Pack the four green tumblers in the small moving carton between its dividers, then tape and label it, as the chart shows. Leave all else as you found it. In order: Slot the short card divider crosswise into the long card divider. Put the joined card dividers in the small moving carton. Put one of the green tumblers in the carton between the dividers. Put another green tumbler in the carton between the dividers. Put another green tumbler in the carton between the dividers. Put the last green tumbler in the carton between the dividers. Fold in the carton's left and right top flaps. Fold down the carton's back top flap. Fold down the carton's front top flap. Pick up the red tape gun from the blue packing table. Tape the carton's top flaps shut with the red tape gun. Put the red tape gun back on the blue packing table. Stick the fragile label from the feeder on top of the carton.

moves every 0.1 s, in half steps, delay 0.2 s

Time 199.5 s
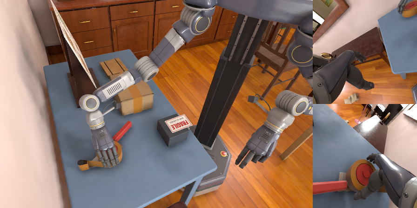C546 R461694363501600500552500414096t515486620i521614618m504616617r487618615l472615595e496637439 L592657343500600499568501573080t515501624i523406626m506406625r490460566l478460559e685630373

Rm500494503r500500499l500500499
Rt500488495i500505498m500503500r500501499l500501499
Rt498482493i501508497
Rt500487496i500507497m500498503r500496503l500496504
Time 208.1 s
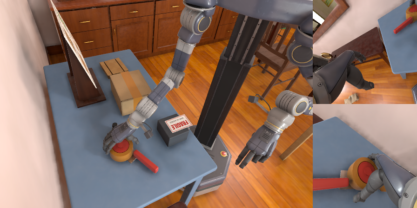C546 R474696370499600498408499461096t515477617i521616618m504618619r487618615l472614594e532657452 L592657343500600499568501573080t515501624i523406626m506406625r490460566l478460559e684630373

R512426509500478500500e485498501 L442496543480508526500t500488500i500510500m500512500
R518440510500470500500e492498509 L442496543480508526500t500489500i500511500m500512500
R522456511500466500500 L442498541480508526500t500490500i500511500m500512500
R524464513502464500500 L440498541480510526500t500491500i500512500m500505500
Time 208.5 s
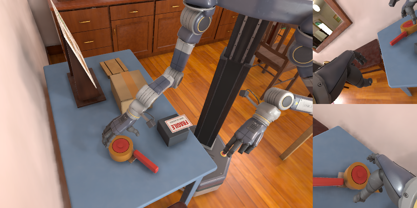C546 R475680371499600498412498453096t515477617i521616618m504618619r487618615l472614594e529657451 L579656351481597486570523568053t515487624i523418626m506420625r490460566l478460559e682637381

R522468513502464500500 L441500539480510526500t500496500i500506500m500505500
R522468511500462498500 L443498539480508526500t500497500i500504500m500504500e485516513
R522468513500462498500 L443498539480508526500t500501500i500502500m500501500e482512496
R522468513500464500500 L440500541478510526500t500496499i500504499m500502499r500500499e475512491
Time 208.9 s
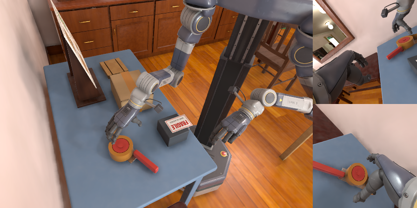C546 R480671373499600499428498431096t515477617i521616618m504618619r487618615l472614594e530657454 L565656359461589474567546558030t515476624i523432626m506430625r490460566l478460559e679643388

R522468513500464500500 L442500541478508526500t500497500i500501500m500501500r500499500e470514489
R522466513502464500500 L442500541480508528500t500496499i500502499m500503499e464516488
R524466513502464498500 L441500539480510528500t501492499i500503499m500505499r500500498l501500498e458518487
R524468513500464498500 L441500539480510526500t500501500i500499500m500499500r500501500l501501500e450518483
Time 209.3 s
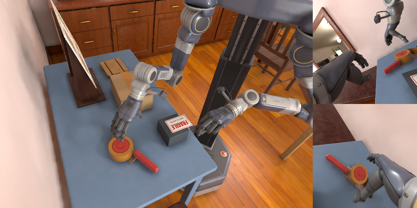C546 R485664375500600499450499413096t515477617i521616618m504618619r487618615l472614594e529657454 L551656367443574464560567544024t515473624i523435625m506433625r490460566l478460559e674646387

R520470510500466500500 L441498537480508526500t500502501m500498501r500500501e444516482
R513482507500478500500 L441498539480508526500e438516485
L445500537482508525500l500500501e443516500
L468500524488506516500e466512507
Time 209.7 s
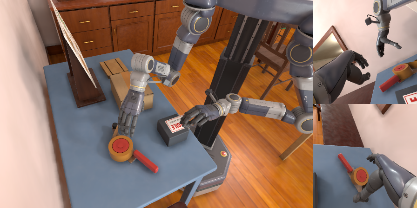C546 R490657378500600500476500403096t515477617i521616618m504618619r487618615l472614594e525655453 L537655375427555459547583529021t515471624i523435625m506434625r490460566l479461559e663650384

hold
hold
hold
hold
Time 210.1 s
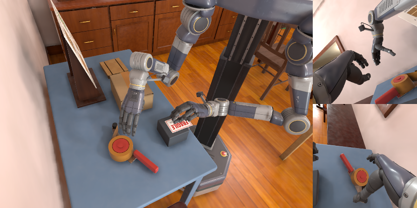C546 R490657378500600500479500402096t515477617i521616618m504618619r487618615l472614594e524655453 L529655381420543458538590520024t515472624i523434625m506434625r490460566l479461560e655652384

hold
R502498502
L504498501
hold
hold
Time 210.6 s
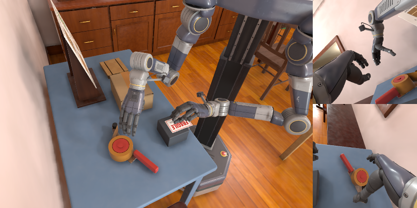C546 R490657378500600500479500402096t515477617i521616618m504618619r487618615l472614594e524655453 L529655380420543458538590520024t515472624i523434625m506434625r490460567l479461560e655652384

hold
B496501500
B486504499
R504498503500500500500 L504498503 B473509499
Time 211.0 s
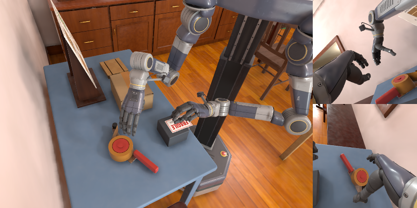C546 R490657378500600500479500402096t515477617i521616618m504618619r487618615l472614594e524655453 L529655380420543458538590520024t515472624i523434625m506434625r490460567l479461560e655652383

R509494508 B460513499
B450516498
B445517498
B446517498
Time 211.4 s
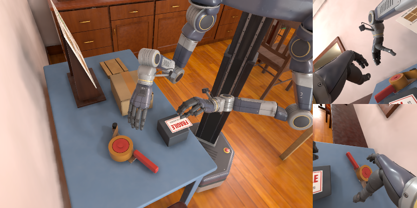C546 R500657388501600500478500402096t515477617i521616618m504618619r487618615l472614594e532655462 L538655390420543458538590520024t515472624i523434625m506434625r490460567l479461560e663652391

B451516498
B460513498
B472509499
B486504500
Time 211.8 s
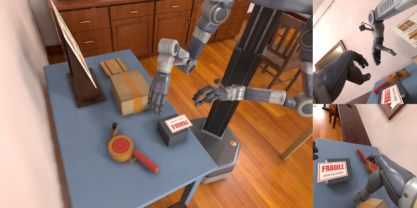C546 R519656408500600500478500403096t515477617i521616618m504618619r487618615l472614594e552655483 L558654410419542459538591519024t515472624i523434625m506434625r490460567l479461560e683652412

L495502497500500500500
hold
hold
hold
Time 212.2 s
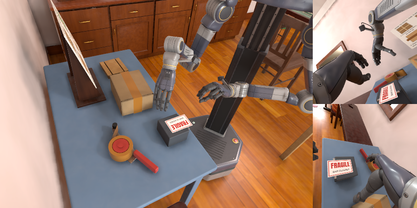C546 R521656411500600500478500403096t515477617i521616618m504618619r487618615l472614594e555655486 L560655413419542459538591519024t515472624i523434625m506434625r490460567l479461560e686652414

hold
hold
hold
hold
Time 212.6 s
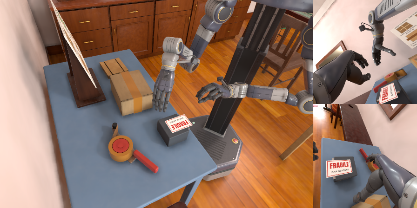C546 R521657411500600500478500403096t515477617i521616618m504618619r487618615l472614594e555655485 L559655412419542459538591519024t515472624i523434625m506434625r490460567l479461560e685652414

hold
L502504502
L501528504
L501554504
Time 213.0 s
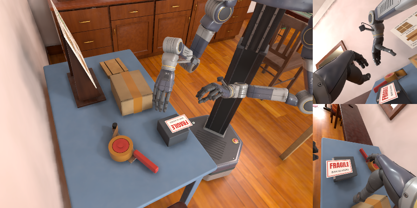C546 R521657410501600500478500403096t515477617i521616618m504618619r487618615l472614594e555655485 L559655412419542459538591519024t515472624i523434625m506434625r490460567l479461560e685652414

L502564502
L500560502e488506510
L502538502
hold
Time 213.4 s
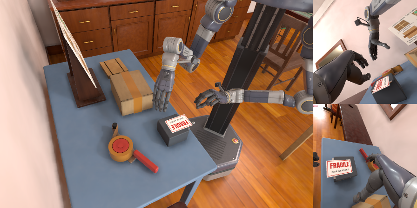C546 R521657410501600500478500403096t515477617i521616618m504618619r487618615l472614594e555655485 L559668413419542459538591519024t515472624i523434625m506434625r490460567l479461560e683653415

hold
L502498502
L500504500
L498526498
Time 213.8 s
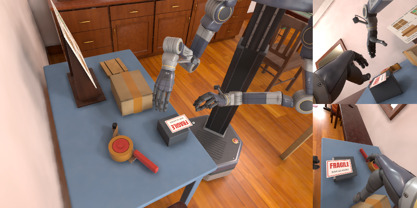C546 R521657411500600500478500403096t515477617i521616618m504618619r487618615l472614594e555655485 L559670413419542459538591519024t515472624i523434625m506434625r490460567l479461560e683653415

L496550497
L495558495
L493556494e482512527
L486542491
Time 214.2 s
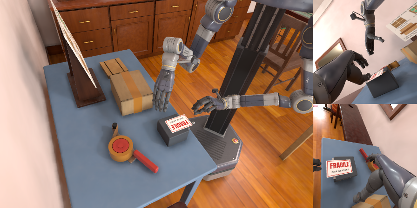C546 R521657411501600500478500403096t515477617i521616618m504618619r487618615l472614594e555655485 L558677412419542459538591519024t515472624i523434625m506434625r490460567l479461560e681654416

L478526487
L474512486
L474506486
L476502487
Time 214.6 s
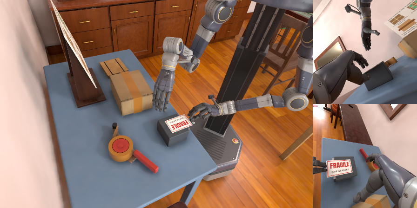C546 R521657411500600500478500403096t515477617i521616618m504618619r487618615l472614594e555655485 L553686409419542459538591519024t515472624i523434625m506434625r490460567l479461560e675656423

L478500487
L485498493
hold
hold
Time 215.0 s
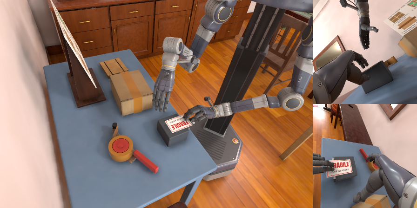C546 R521657411500600500478500403096t515477617i521616618m504618619r487618615l472614594e555655485 L549686407419542459538591519024t515472624i523434625m506434625r490460567l479461560e670656422

hold
Lt500495500i500504500m500504500
Lt500494500i500505500m500505500
Li500505500m500505500
Lt500495500i500505500m500505500
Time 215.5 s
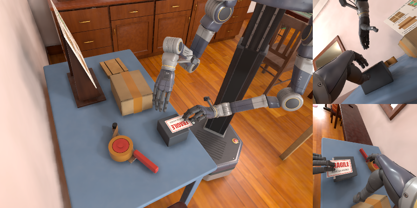C546 R521657411500600500478500403096t515477617i521616618m504618619r487618615l472614594e555655485 L548686407419542459538591519022t515471625i523435625m506434625r490460567l479461560e669656422

Lt500496500i500505500m500505500
Lt500495500i500505500m500505500
Lt500495500i500506500m500505500
Lt500495500i500506500m500505500
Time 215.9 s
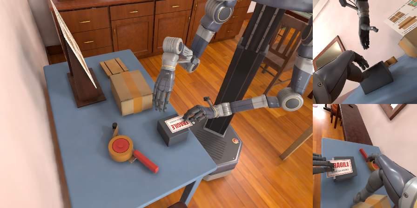C546 R521657411501600500478500403096t515477617i521616618m504618619r487618615l472614594e555655485 L548686407419542459538591519007t515464625i523442626m506442626r490460567l479461560e669656422

Lt500495500i500501500m500501500
L502500500t500495498i499503498m500502498r500500499l500500499
Lt501490496i499505497m500505497r500500497l500500498
Lt501487494i498509496m499508496l501500497
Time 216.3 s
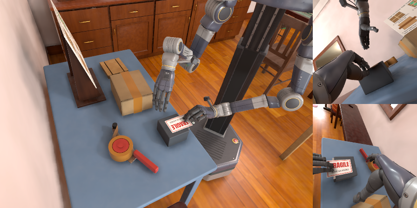C546 R521657411500600500478500403096t515477617i521616618m504618619r487618615l472614594e555655485 L548686407419542459537591519001t515461625i524445626m506445626r490460567l479461560e670656422

Lr500500497
L504500501t501489496r500500497l501499497
L504490501t501490496r500500497
L504478501r500500497l500500498
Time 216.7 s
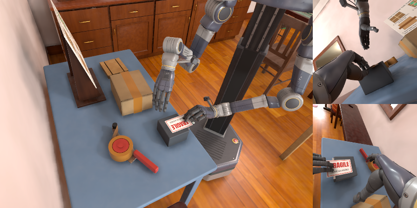C546 R521657411501600500478500403096t515477617i521616618m504618619r487618615l472614594e555655485 L548686406419542459537591519000t515458623i524445625m506445625r490460563l479461557e669656421

L507462504r500500497l500500498
L513450507e532504531
L517442508r500499497l500499498e534502524
L519438508e531496496
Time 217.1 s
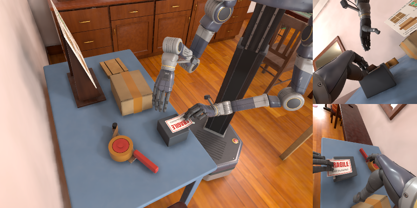C546 R520657410501600500478500403096t515477617i521616618m504618619r487618615l472614594e555655485 L548681407419542459538591519000t515458623i523447625m506447625r490460560l479461554e672657423

L526432512
L534428515i499506498r500499499l500499499
L539428518
L539432520
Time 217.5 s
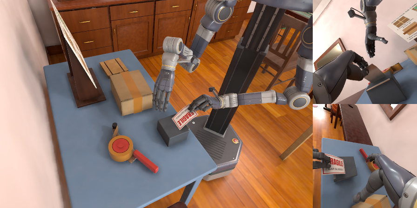C546 R521657411501600500478500403096t515477617i521616618m504618619r487618615l472614594e555655485 L553668409419542459538591519000t515458623i523447625m506447625r490459557l478460552e680656423

L524458513r499499499l500499499
L507486506
hold
hold
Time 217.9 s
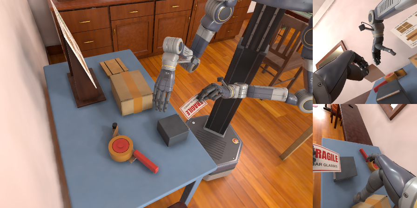C546 R521657411500600500478500403096t515477617i521616618m504618619r487618615l472614594e555655485 L560655412419543459538590519000t515458623i524447625m506447625r490458557l478458551e686653417

R497498504494488499500t500502501i500497502m500495503r500496503l500497503 L499496487502508488500
R493496505487474495500t500511506i500489507m500488507r500489506l500490508 L497492475507516477500e521494498
R492498507485470495500t500508503i500497501m500498500r500495503l500495504 L498488473507520475500e520494500
R492498507486472497500t500501500i500497501m500498501r500497501 L497488475505520477500e510490480
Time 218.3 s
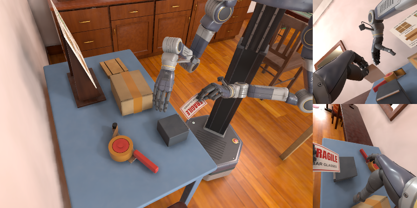C546 R520657411501600498481498402096t515477617i521616618m504617619r487617616l472614595e555655486 L559655411420546461542589519000t515458623i524447625m506447625r490458556l478458551e687652416

R491496504486474497500t500503502i500496502m500496502r500497502l500497502 L499488477505520478500e500472433
R491496504487474495500t500512504i500492504m500495502 L497490477505522477500e491446388
R491498504485472495500t500498499i500498502m500497502 L495490474505522475500e478416361
R491498504485470495500t500500501i500499500m500498501 L493490474507520475500e469388358
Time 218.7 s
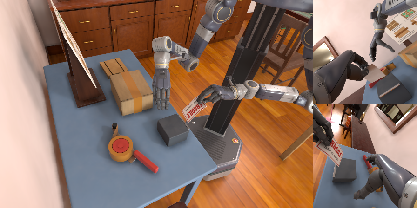C546 R518656411506599487505486401096t515485622i521609623m504609624r487609621l472605602e553655487 L558653405426563477562577514000t515458623i524447625m506447625r490458556l478458551e689645402

R491496506485470495500t500509502i500495501m500497500 L493488474507522475500e465370374
R491498506485470495500t500501501i500499501m500499501 L494488470507524477500e465360396
R491498504484470497500t500506501i500497501m500497501 L495490466508526481500e471370424
R491496504484472497500t500495499i500503500m499501501 L494488462508528489500
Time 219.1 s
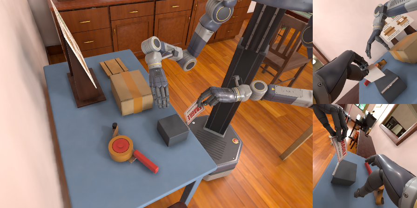C546 R516656411514597479524476406096t515489623i521605624m504606625r487607622l472604602e549653487 L557651400436576490576565507000t515458623i524447625m506447625r490458556l478458551e684626380

R491496506485472495500 L494488460508530500500
R491498506487470495500m500502500 L498490461508528510500
R491498504485470495500 L499492465508526518500
R491496502485470495500 L498492469510524522500
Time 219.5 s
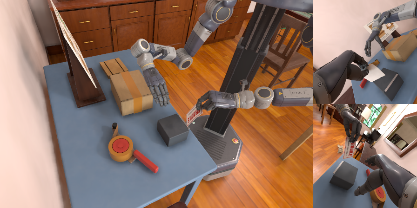C546 R514655412522593471543464417096t515489623i521605624m504606626r487607622l472604602e543651486 L555649393442581508581559493000t515458623i524447625m506447625r490458556l478458551e679604369

R491496502484470497500 L500494471509524524500
R491498504486470497500 L500496473509524526500
R493498503491478496500 L498496473509522526500
L498494473509522524500
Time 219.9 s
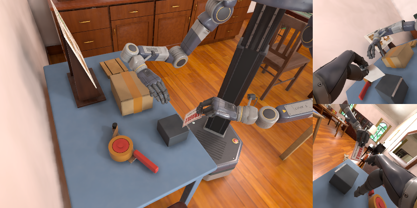C546 R512655412533589467559454434096t515488623i521605624m504606626r487607622l472604602e536646484 L554647386433570525568571483000t515458623i524447625m506447625r490458556l478458551e680612372

L498494473509522524500
L498494473509522524500
L500496482506516518500t500490497i498507498r500499500
L501498494502508509500
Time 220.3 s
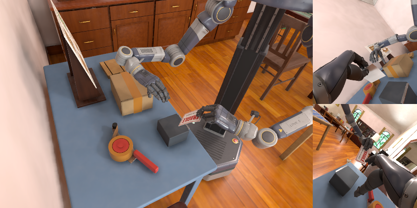C546 R511654412538586467565450443096t515488623i521605624m504606626r487607622l472604602e533644482 L553646380427554541550584478000t515458623i524447625m506447625r490458556l478458551e671620374

hold
R504498503 L504498501
hold
hold
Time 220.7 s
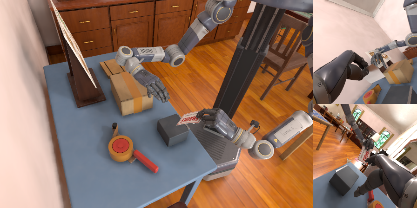C546 R511655412538587467565450442096t515488623i521605624m504606626r487607622l472604602e533644482 L552645377426547548541588477000t515458624i523448626m506447625r490457556l478458551e664621375

hold
R504500501
hold
hold
hold
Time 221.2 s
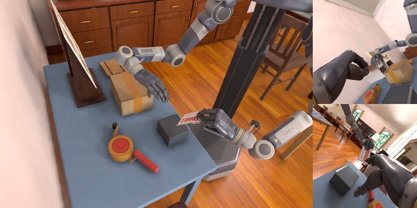C546 R511655413538587467564450442096t515488623i521605624m504606626r487607622l472604602e533644482 L552645377426547548541588477000t515458624i523448626m506447625r490457556l478458551e664621375

B501499496
B503495487
B506489474
L497500504 B510484461
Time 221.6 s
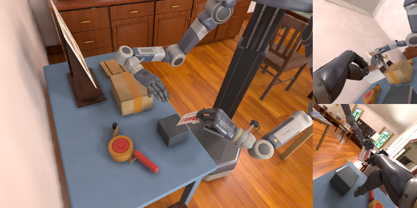C546 R511655413537587467564450442096t515488623i521605624m504606626r487607622l472604602e533644482 L551645378426547549541588477000t515458624i523448626m506447625r490457556l478458551e664621375

B512480449
B514476440
B515473433
B516472429
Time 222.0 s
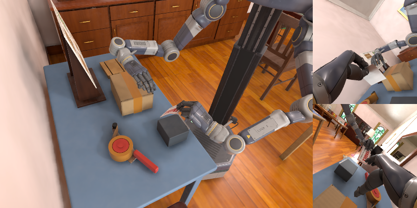C546 R494655430533587462556450434096t515488623i521605624m504606626r487607622l472604602e526644493 L530645389433547558537588472000t515458624i523448626m506447625r490457556l478458551e644621372

B516471427
B516471427
B515472430
B514474435
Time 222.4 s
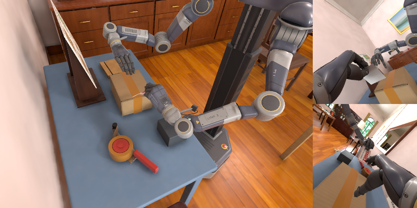C546 R471655462524587456540450423096t515488623i521605624m504606626r487607622l472604602e517644516 L497645414448547571530588464000t515458624i523448626m506447625r490457556l478458551e606621372

R504498499500500502500 B513477443
B511481453
B509486464
B506491476
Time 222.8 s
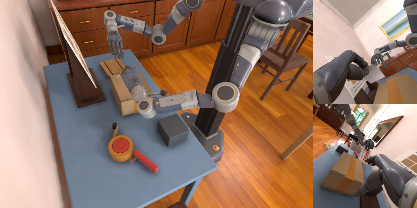C546 R456655496514586451523450417096t515488623i521605624m504606626r487607622l472604602e512644543 L472645445464547580522588458000t515458624i523448626m506447625r490457556l478458551e565621382

B503496489
hold
hold
hold
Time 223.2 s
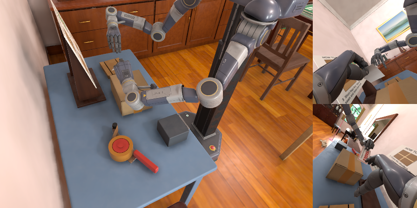C546 R454655504511586451520450416096t515488623i521605624m504606626r487607622l472604602e512644548 L467645451467547582520588458000t515458624i523448626m506447625r490457556l478458551e558621385

hold
hold
hold
hold
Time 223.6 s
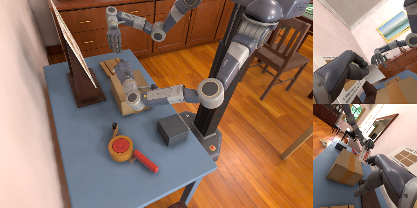C546 R454655503511587451520450416096t515488623i521605624m504606626r487607622l472604602e512644548 L468645451467547582520588458000t515458624i523448626m506447625r490457556l478458551e558621385

hold
L510524490i498507496
L514548484500498500500
L510536490
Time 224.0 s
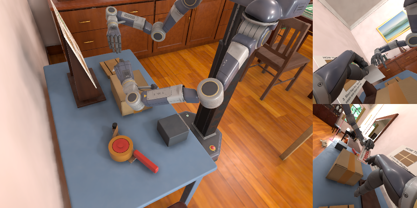C546 R454655503511587451520450416096t515488623i521605624m504606626r487607622l472604602e512644548 L468647450467547582520588458000t515458624i523448625m506447625r490457556l478458551e558622385

L505510497
hold
hold
hold
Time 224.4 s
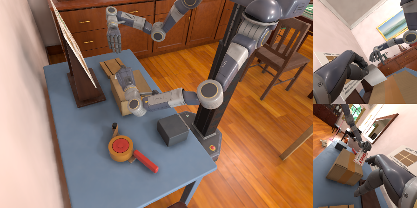C546 R454655503511587451520450416096t515488623i521605624m504606626r487607622l472604602e512644548 L469652449467547582521588458000t515458624i522447625m506447625r490457556l478458551e559624387

hold
R511514468 L500506508497500505500
R520530437500498500500 L497516514496500509500
R524534427 L500520510
